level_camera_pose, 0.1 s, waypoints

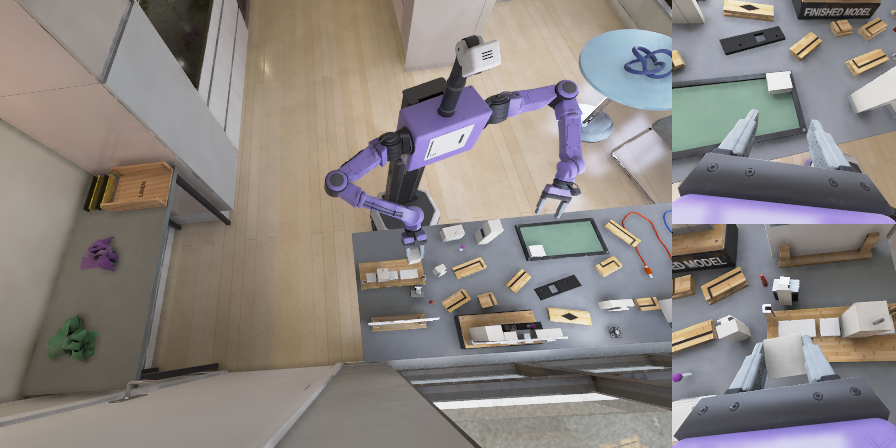R 234 1222 345, 11 81 -57, -98 0 -19, 49. L 830 1206 520, -18 74 -64, -96 0 27, 69. Base. Camera 1347, -9 92 38, 100 9 0
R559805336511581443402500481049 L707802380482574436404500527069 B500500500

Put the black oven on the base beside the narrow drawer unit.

R554805332531581451415500447039
